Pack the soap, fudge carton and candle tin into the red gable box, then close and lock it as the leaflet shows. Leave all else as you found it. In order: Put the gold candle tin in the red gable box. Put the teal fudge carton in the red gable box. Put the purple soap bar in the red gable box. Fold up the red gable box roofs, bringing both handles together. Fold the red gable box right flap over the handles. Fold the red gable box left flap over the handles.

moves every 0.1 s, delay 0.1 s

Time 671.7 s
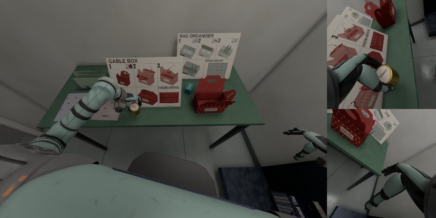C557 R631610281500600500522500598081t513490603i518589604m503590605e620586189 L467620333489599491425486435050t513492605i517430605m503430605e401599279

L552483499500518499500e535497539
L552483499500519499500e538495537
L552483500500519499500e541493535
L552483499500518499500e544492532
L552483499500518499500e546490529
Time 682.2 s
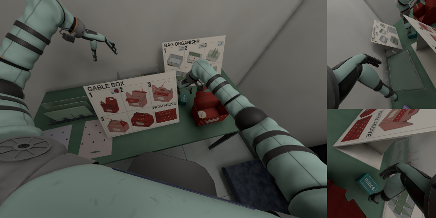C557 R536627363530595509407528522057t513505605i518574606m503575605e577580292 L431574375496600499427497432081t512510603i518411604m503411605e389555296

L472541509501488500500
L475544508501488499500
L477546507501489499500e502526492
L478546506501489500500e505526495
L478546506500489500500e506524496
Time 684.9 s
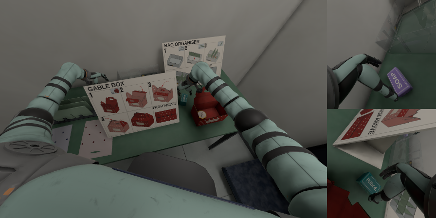C557 R537632363531595509407528524057t513505605i518574606m503575605e577582291 L400630385500600500466500406081t512510603i518411604m503411605e394580291

R501519498
R501517499
R501513499
R501506498
hold
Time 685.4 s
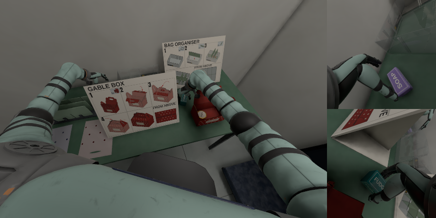C557 R537640363531595508407528525057t513505605i518574606m503575605e574584290 L400630385500600500466500406081t512510603i518411604m503411605e394580291

hold
R500499498m500498500
Rt500503500i500497500m500495500
R501499499
Rt500503500m500495500
Rt500503500i500497500m500495500
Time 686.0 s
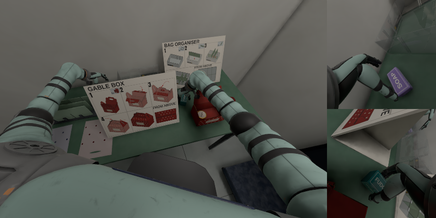C557 R537641363531595508407528525052t513507605i518572606m504570605e574584290 L400630385500600500466500406081t512510603i518411604m503411605e394580291

Rt500503500i500496500m500495500
Rt500503500m500495500
Rt500503500i500496500m500495500
Rt500504500i500495500m500495500
R501496498t500504500i500494500m500497500 L501496499
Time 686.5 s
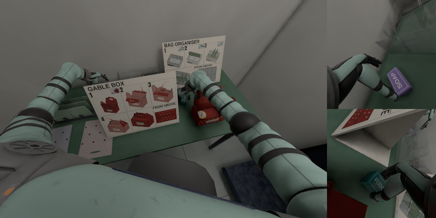C557 R537641363531595508407528525043t513510605i518567606m504564605e574584290 L400630385500600500466500406081t512510603i518411604m503411605e394580291

R502485499t500499500i500494500m500500499 L501485499
R503473500 L501473498
R507463502499498501500t500505499i500497499m500497499 L501469498
R512457505498495501500t500511498i500494498m500495499 L501473498
R515454507497493500500t501515498i500492498m500493499 L500483499
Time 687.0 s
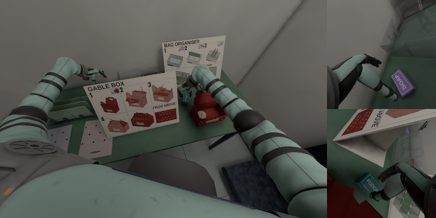C557 R539628364530595508407527523035t513513605i518559605m504561605e578579292 L400619385500600500466500406081t512510603i518411604m503411605e391575291

R517453508496493500500t500502501i500497501m500498501
R517451508496494500500t499502501i500499501m500497501
R517450508497494500500t499501501i500498501m500497501
R519451505497493500500t500505500i500495500m500495500
R522454500496492500500t500505500i500495500m500495500
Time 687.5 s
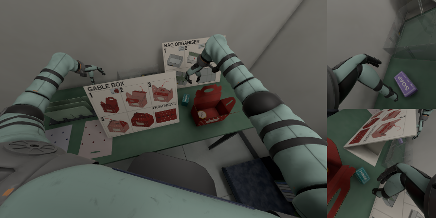C557 R547605369529596506405528510021t513521605i518554605m504555605e578565298 L400617385500600500466500406081t512510603i518411604m503411605e391574291

R528464489497493500500t500505500i500495500m500495500
R534475477497494500500t500505500i500495500m500495500
R537489468497496500500t500505500i500495500m500495500
R537499462498497500500t500505500i500494500m500495500 L502497498
R536504460498496500500t500505500i500495500m500495500
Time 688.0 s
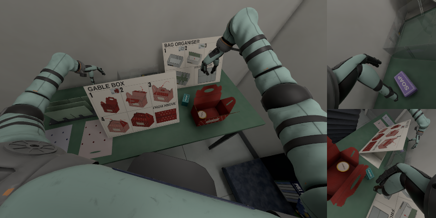C557 R563589362528596505404528497006t513529605i518546606m504548605e590560296 L400617385500600500466500406081t512510603i518411604m503411605e391574291

R533505461497496501500t500505500m500495500
R528505466497498501500t500505500m500497500
R521504473497498500500t500505499i500496499m500498499
R512502484t501510496i499493497m500497498
Rt500507498i499495498m500498499
